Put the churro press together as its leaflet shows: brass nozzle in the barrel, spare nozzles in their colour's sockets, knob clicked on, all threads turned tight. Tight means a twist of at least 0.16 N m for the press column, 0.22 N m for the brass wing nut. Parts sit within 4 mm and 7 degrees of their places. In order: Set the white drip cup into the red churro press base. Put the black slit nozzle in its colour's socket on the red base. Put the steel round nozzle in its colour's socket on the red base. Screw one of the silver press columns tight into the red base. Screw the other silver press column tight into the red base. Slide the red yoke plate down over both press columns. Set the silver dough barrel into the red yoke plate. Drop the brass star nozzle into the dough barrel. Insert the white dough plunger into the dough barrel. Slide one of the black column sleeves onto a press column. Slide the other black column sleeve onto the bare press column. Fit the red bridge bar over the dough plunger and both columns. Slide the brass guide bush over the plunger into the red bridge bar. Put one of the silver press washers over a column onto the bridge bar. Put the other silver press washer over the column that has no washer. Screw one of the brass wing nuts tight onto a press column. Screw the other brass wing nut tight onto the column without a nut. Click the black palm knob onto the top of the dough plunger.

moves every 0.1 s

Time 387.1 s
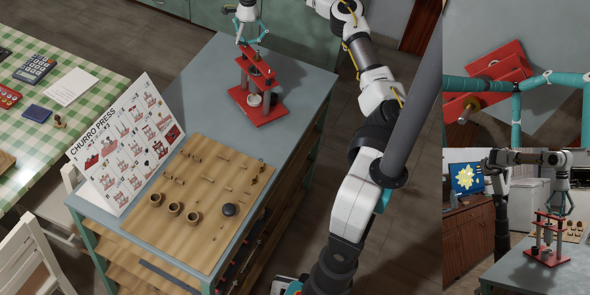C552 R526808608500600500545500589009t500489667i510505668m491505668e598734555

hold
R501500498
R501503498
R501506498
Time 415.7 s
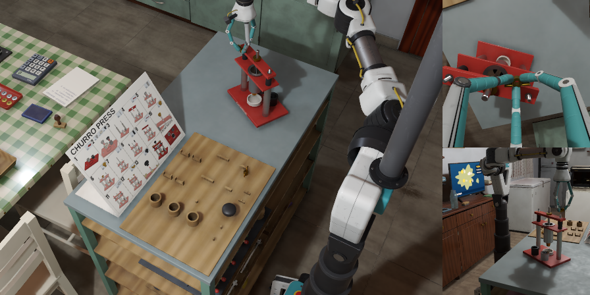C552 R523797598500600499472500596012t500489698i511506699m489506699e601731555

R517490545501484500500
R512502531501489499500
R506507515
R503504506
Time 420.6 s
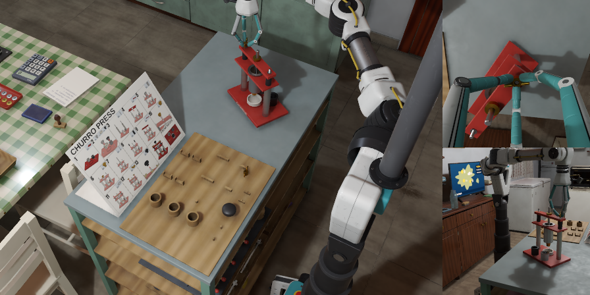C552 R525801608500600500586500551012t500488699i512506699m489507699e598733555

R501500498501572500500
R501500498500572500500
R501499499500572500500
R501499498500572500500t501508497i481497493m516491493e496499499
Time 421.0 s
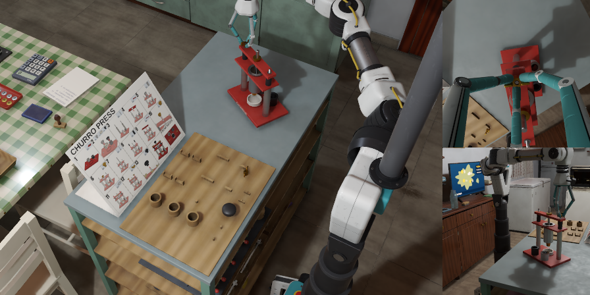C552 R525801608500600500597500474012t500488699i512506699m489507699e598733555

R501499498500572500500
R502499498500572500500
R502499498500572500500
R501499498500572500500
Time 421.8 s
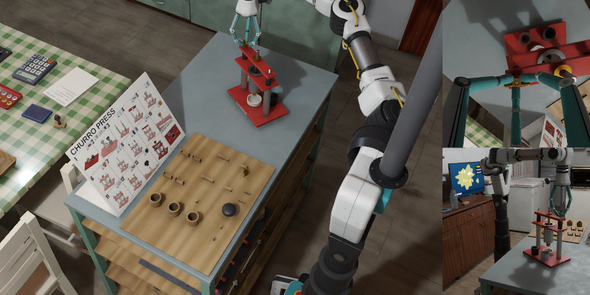C552 R525801608500600500470500404012t500488698i511506699m489506699e598732555

R500499497500572500500
R500499497500572500500
R500499497500572500500
R500499498500572500500
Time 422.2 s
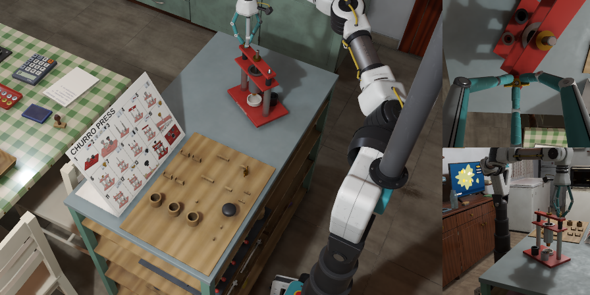C552 R526801608500600500411500455012t500488698i511506699m489506699e598731554

R500499498500572500500
R500499498500572500500
R500499498500568500500t501506498i486497496m513495495
R500499498500550500500t500502500i495499499m505498499
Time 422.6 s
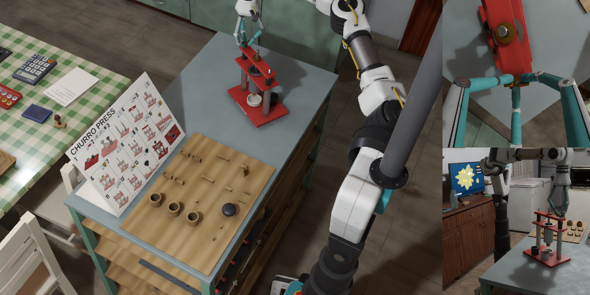C552 R525801608500600500405500531012t500488699i512506699m489506699e598731554

Rt500499500i500501500m499500500
Rt500499500i501501500m499500500
Rt500499500i501502500m498501500
Rt500498500i501503500m498501500
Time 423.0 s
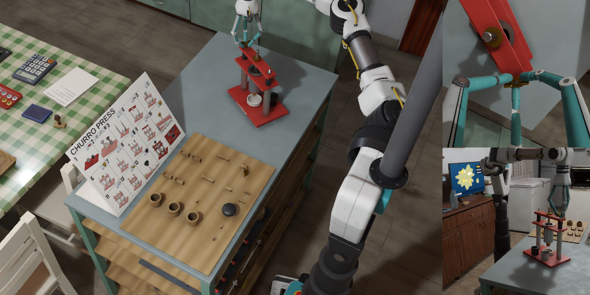C552 R525802608500600500411500546017t500486699i514506699m487507699e598731554

Rt500495500i504504500m496502500
Rt500495500i504505500m496502500
R501498498i504505500
Ri503504500m499501500
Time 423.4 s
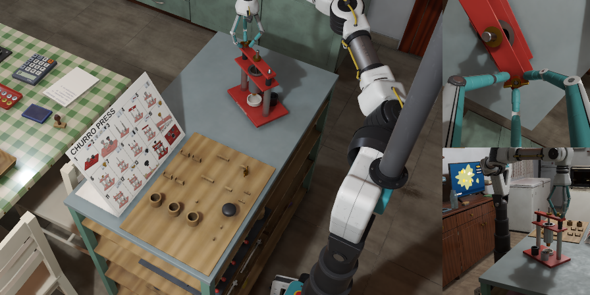C552 R525802608500600500411500546028t500480699i519510699m482509699e598731554

R501497498t500499500
R501493498i500502501
R500488499500497500500i498499500
R498483502500478500500i498498500
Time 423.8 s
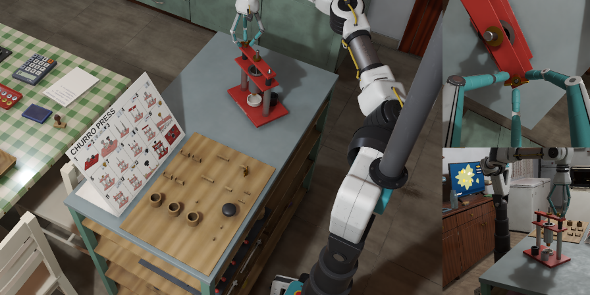C552 R525800608500600500410500544029t500480699i520511700m482510699e597730554

R497481505500456500500i497498500
R496486503500438500500
R496492500501430500500e489500498
R496496496501427500500t500502500e493500499
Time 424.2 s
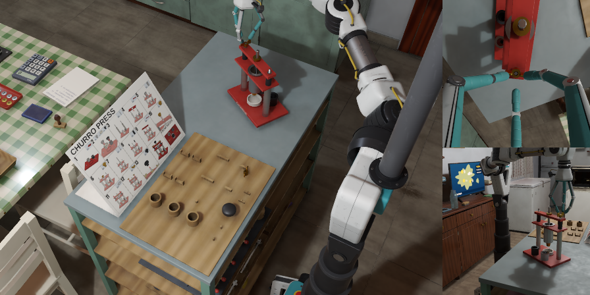C552 R524796610500600500402500480028t500479699i518510700m482510699e594730553

R497498493500426500500e495501499
R498498492500426500500e499502499
R499499491500426500500
R501498492500427500500
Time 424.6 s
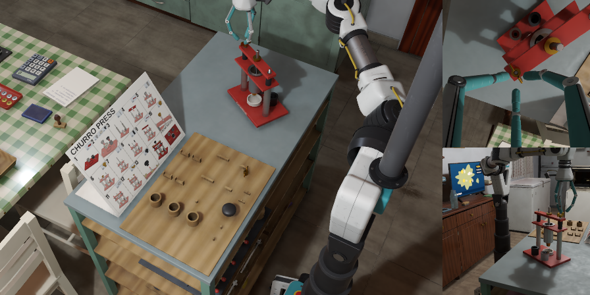C552 R523796608500600500449500414027t500480699i517510700m482510699e594729553

R502498492500427500500
R503498492500427500500
R504499492500426500500
R506499493500427500500
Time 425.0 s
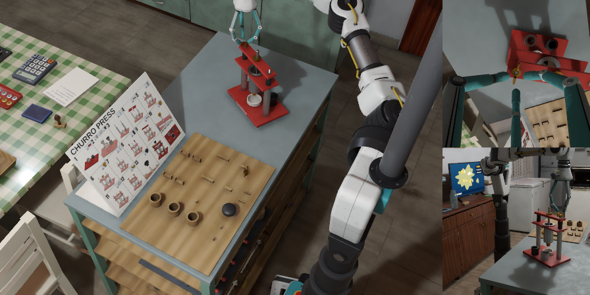C552 R524796606500600500528500404027t500480699i517510700m482510699e596730554

R507498494500427500500
R507498496500427500500
R507498497500426500500e504501501
R506499498500426500500
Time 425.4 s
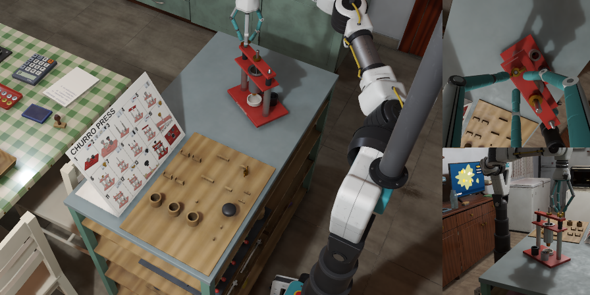C552 R526796606500600500589500455027t500480699i517510700m482510699e599730554

R506498500500426500500
R506498500500427500500
R506499501500430500500
R504499501500449500500
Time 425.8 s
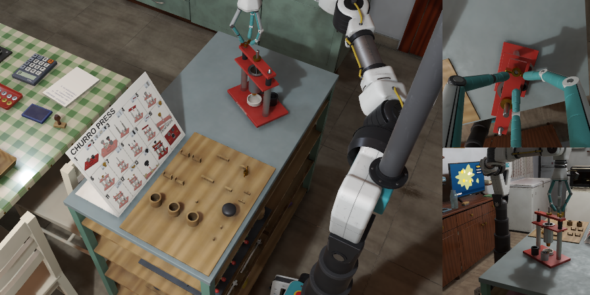C552 R527796606500600500595500533027t500480699i517510700m482510699e601730555

hold
hold
hold
hold
hold
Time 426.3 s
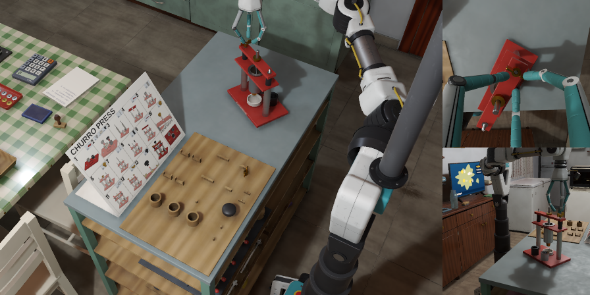C552 R528796607500600500588500547027t500480699i517510700m482510699e601731555

R501505499500486500500
R502512499500477500500
R501513499500488500500
R501510497500511500500
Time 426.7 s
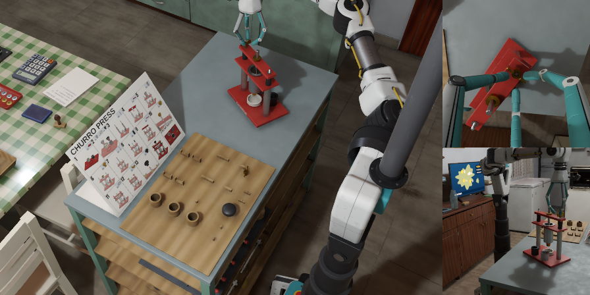C552 R528799607500600500580500561027t500480699i517510700m482510699e601732555

R499504495500539500500
R498501493500557500500e497499499
R496499494500568500500
R495498495500572500500t500499500
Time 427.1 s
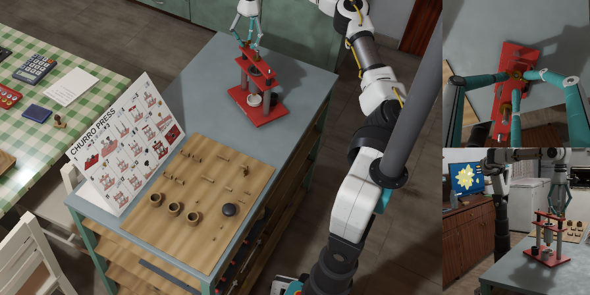C552 R527800606500600500599500513028t500480699i519510700m482510699e601732555

R494498496500573500500
R494499497501574500500
R495499498501574500500
R495499500501574500500i498500499
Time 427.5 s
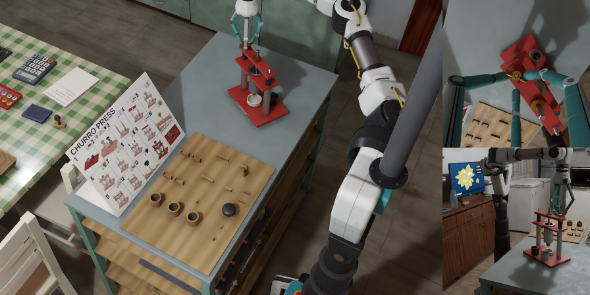C552 R525800606500600500577500436028t500480699i519510700m482510699e599732555

R496499501500574500500
R496499502500574500500e488498497
R497498503500574500500e488498497
R498498503500574500500
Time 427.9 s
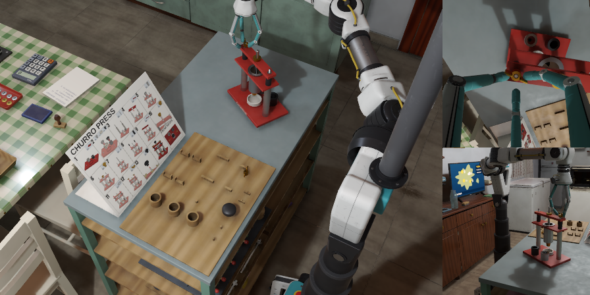C552 R523800607500600500506500400028t500480699i518510699m482510699e597731554

R499498504500574500500t500499501
R501499504500574500500
R502498504500574500500
R504499503500574500500
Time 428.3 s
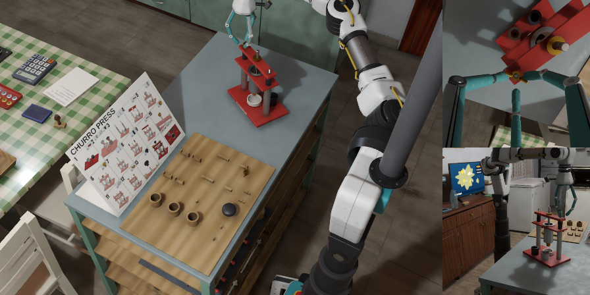C552 R523800609500600500430500428028t500480700i518510699m482510699e595731554

R505498503500574500500t500499500
R506499502500574500500i499501500
R506498501500574500500i500500501
R506498500500566500500t500499500
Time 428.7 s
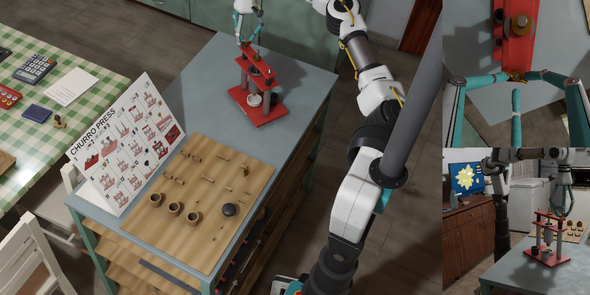C552 R524800610500600500400500503028t500480700i518511700m482510699e595731554

R503494498500527500500i500499500
R499491497500481500500
R496488495500445500500i499500499
R495487494501429500500e492497497
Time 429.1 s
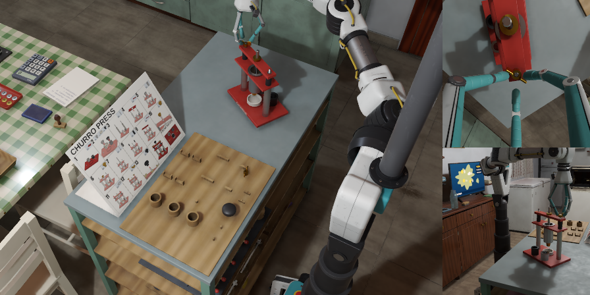C552 R524799610500600500400500507028t500479700i518510700m482510699e595731554

R496490493501424500500e494497498
R497491492500422500500
R499494491500422500500
R499496491500422500500
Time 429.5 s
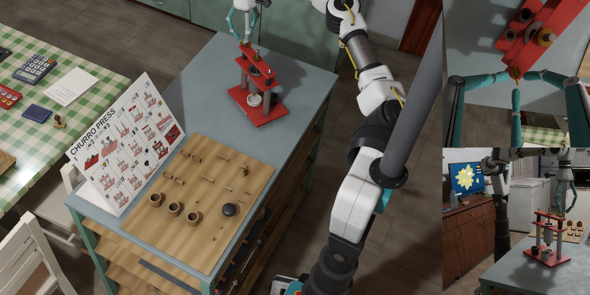C552 R523796609500600500430500429028t500479700i517510699m482510699e594729553

R501498491500422500500
R503498491500422500500
R504498492500422500500
R506499493500422500500
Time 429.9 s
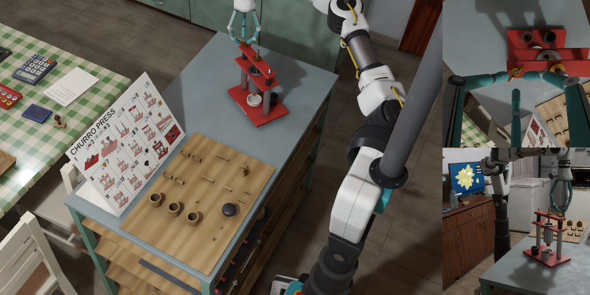C552 R523796607500600500509500400028t500479700i517510699m482510699e596730554

R506499494500422500500e506501501
R507499495500422500500
R507498497500422501500
R507498498500426501500
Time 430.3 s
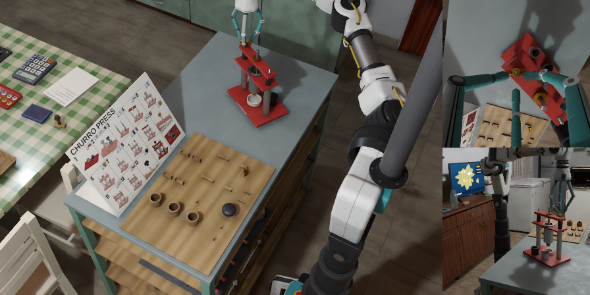C552 R525796605500600500582500443028t500479700i517510699m482510699e599730554

R506498499500446500500
hold
R501498497500488500500
hold
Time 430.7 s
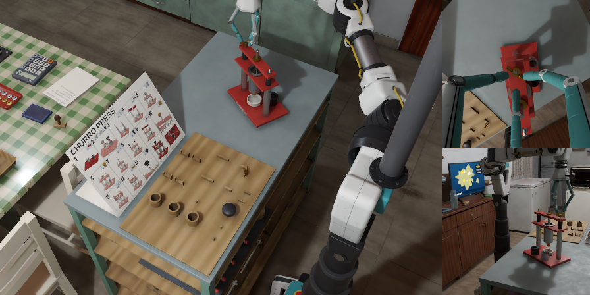C552 R526796606500600500599500487028t500479700i517510699m482510699e600730554

hold
hold
R501506498500492500500
R501512499500486500500
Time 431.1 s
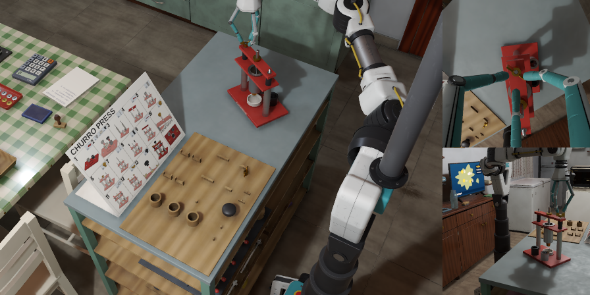C552 R526796606500600500599500489028t500479700i517510699m482510699e600730555

R501514498500497500500
R500509498500517500500
R498504497500542500500
R496501497501559500500
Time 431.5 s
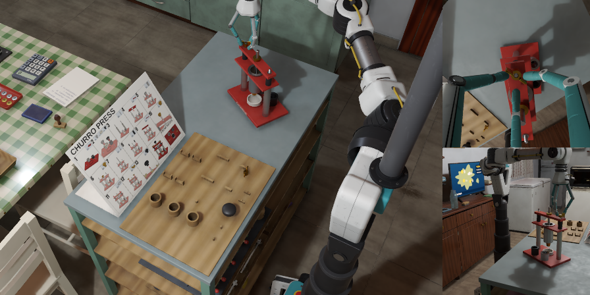C552 R526800606500600499598500479028t500479700i517510699m482510699e601732555

R494499498501570500500e490499498
R494499499500574500500e488499498
R495498501500576500500t500501500e489499497
R496499502500577500500i499500500e488501498
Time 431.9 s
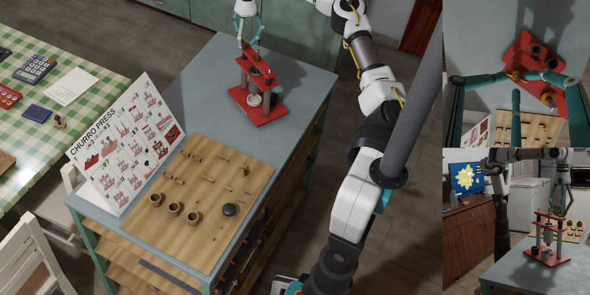C552 R524800606500600500553500415028t500480700i519510699m482510699e598731554

R497499503500577500500e488501498
R498499503500577500500
R499499504500576500500
R500499504500577500500t500499500
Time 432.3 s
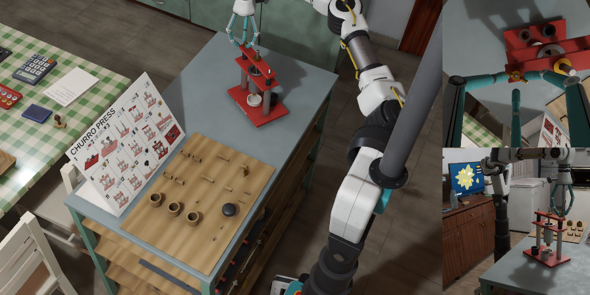C552 R523800608500600500471500404028t500480700i518511699m482510699e596731554

R502499504500577500500
R503499504500577500500i499499500
R505499503500576500500
R506498502500576500500i499499500
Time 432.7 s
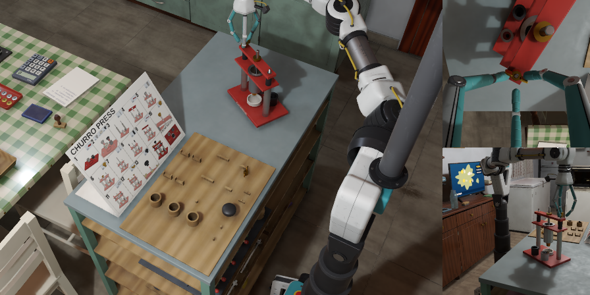C552 R523801610500600500409500459028t500480700i518510700m482510699e595731554

R507498501500576500500
R506498500500569500500i499500500
R503495498500529500500
R499491497500483500500t500499500e492499498
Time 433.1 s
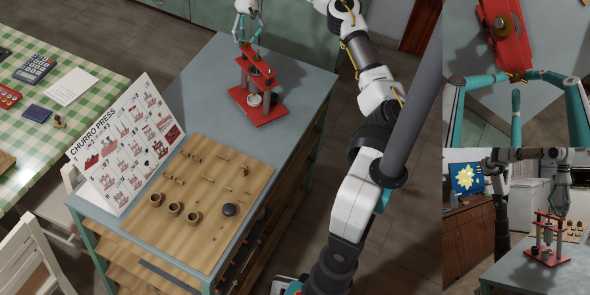C552 R525800611500600500405500531028t500480699i518510700m482510699e595731554

R496487495500446500500e490497497
R495487494500429500500e489497497
R496489492500423500500
R497492492500422500500t500501500
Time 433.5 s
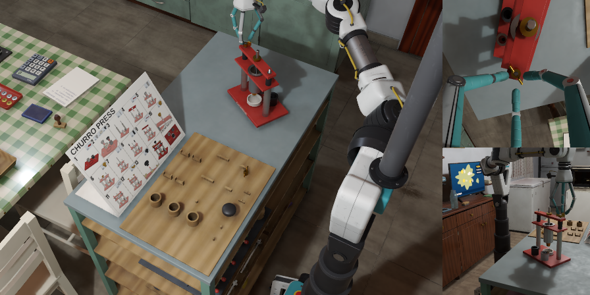C552 R523797610500600500406500465028t500479699i517510700m482510699e594729553

R499494492500422500500
R500496491500422500500
R501498491500422500500
R503498491500422500500
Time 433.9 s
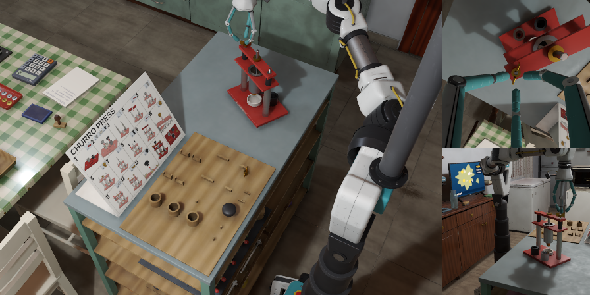C552 R523796608500600500466500406027t500480699i517510700m482510699e595729553

R504498492500422501500
R506498493500422501500
R506499494500422501500e506502502
R507499495501422500500
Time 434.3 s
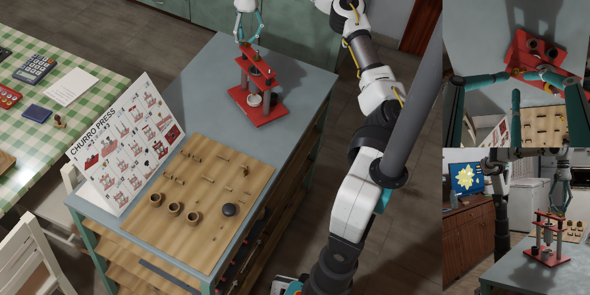C552 R524796606500600499551500414027t500480699i517510700m482510699e598730554

R507498497501422500500
R507499498500425500500
R506506499500441500500
R504513498500463500500
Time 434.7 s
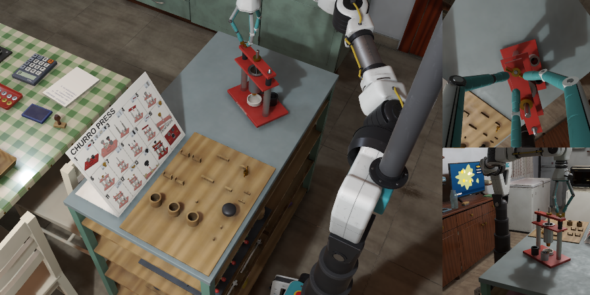C552 R526796606500600500598500479027t500480699i517510700m482510699e600730554

R501513498500493500500
R499508497500518500500
R497504497500542500500
R495501497500559500500
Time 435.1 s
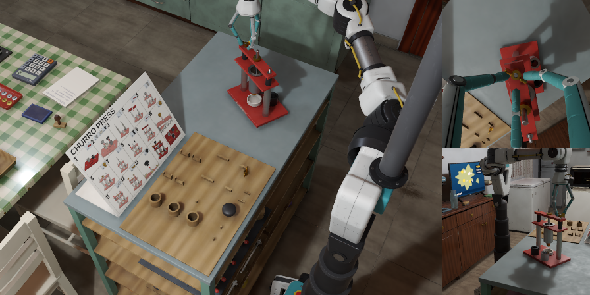C552 R526800606500600500596500473027t500480699i517510700m482510699e601732555

R494499498500569500500e489500498
R494499500500573500500e489498497
R495499501500575500500t500499500
R496499502500575500500
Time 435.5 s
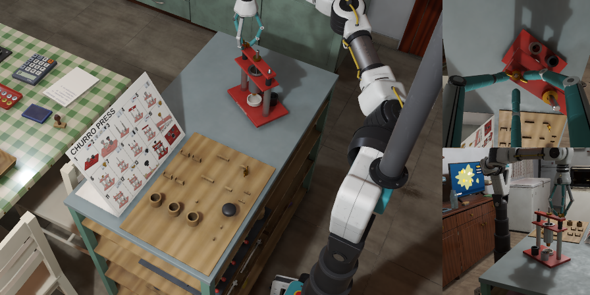C552 R524801606500600500549500413028t500480699i518510700m482510699e598731554

R497499503500575500500
R498499504500575500500
R499499504500575500500
R501499504500575500500
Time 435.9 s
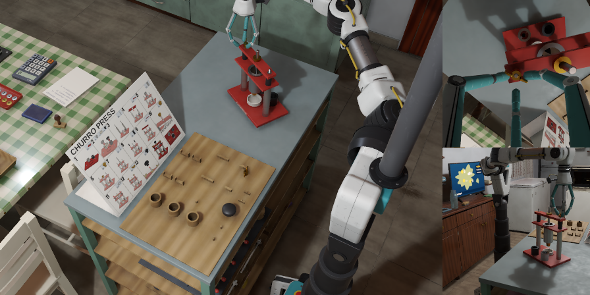C552 R523801608500600500467500405028t500480699i518510700m482510699e596731554

R502499504500575499500
R504498504500575499500
R505498503500575500500i498500499
R506498502500575500500t500498501i499500499e498499499
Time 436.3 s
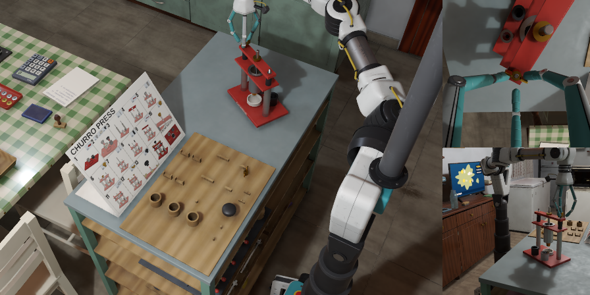C552 R523801610500600500408500461027t500480699i518510700m482510699e594731554

R507498501500575500500
R506498500500567500500
R502495498501528500500
R499491497501482500500i499500500
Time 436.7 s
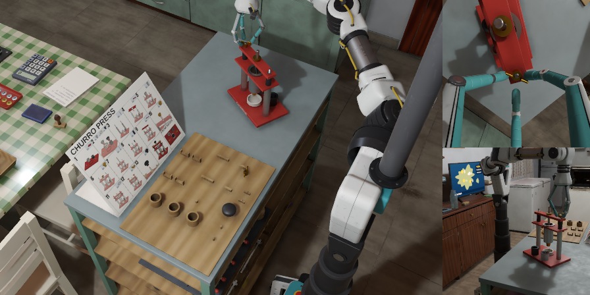C552 R525801611500600500405500531029t500478700i518510699m482510699e595730554

R496487495500445500500
R495487494500429500500t500501499
R496489493500424500500
R497492492500422500500
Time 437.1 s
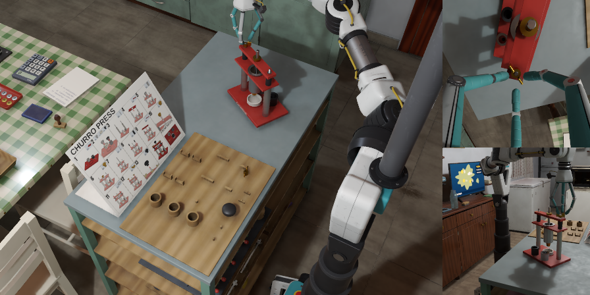C552 R523797610500600500406500465028t500479699i517511699m482510699e594730553

R499494491500422500500
R500497491500422500500
R501498491500422500500e502500500
R503499492500422500500
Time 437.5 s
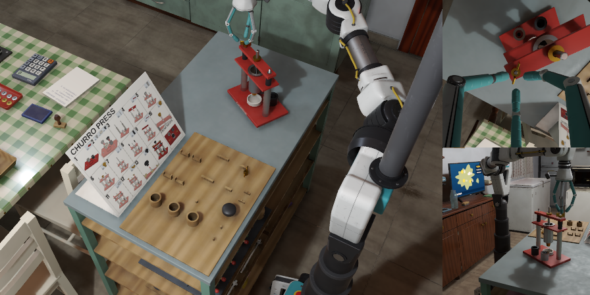C552 R523796608500600500466500406028t500479699i517511699m482510699e595730553

R504498492500422500500
R505498493500422500500
R506499494500422500500
R507499495500422500500
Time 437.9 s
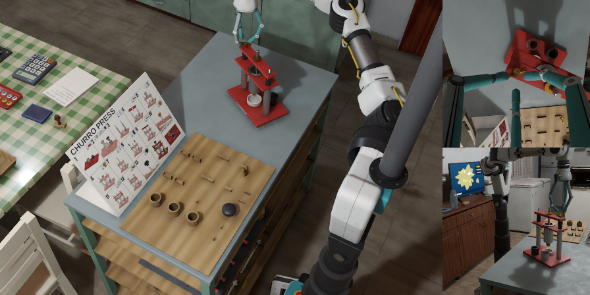C552 R524796606500600500551500414028t500479699i517511699m482510699e597729554

R507499496500422500500
R507498497500426501500
R506498499500446501500
hold
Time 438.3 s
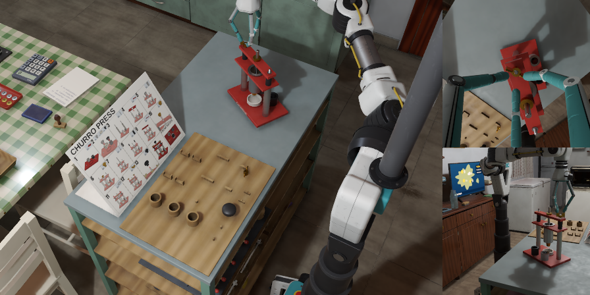C552 R526796606500600500597500477028t500479699i517511699m482510699e600731555

R501498498500488500500
hold
hold
hold
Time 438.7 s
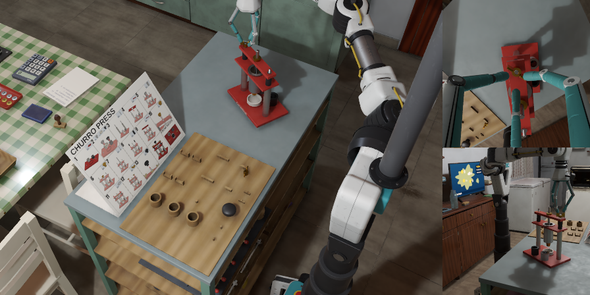C552 R526796606500600500599500488028t500479699i517511699m482510699e600731555

R502506498500494500500
R502512498500490500500
R501514498500500500500
R499509498500519500500e496504500
